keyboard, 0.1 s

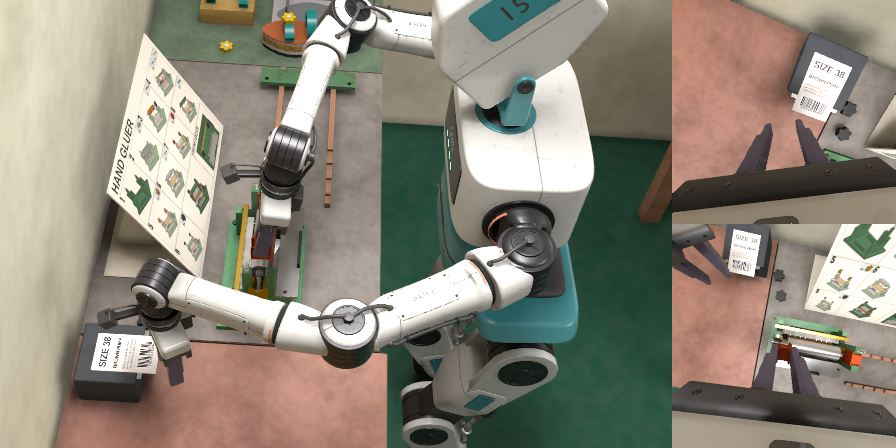R -57 1396 1029, -17 99 1, -1 -1 100, 22. L -206 1500 836, 0 100 1, -45 0 89, 43. Base. Camera 1616, 4 79 61, 100 -5 0

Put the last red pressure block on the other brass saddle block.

R> a1 f7 s2 x22
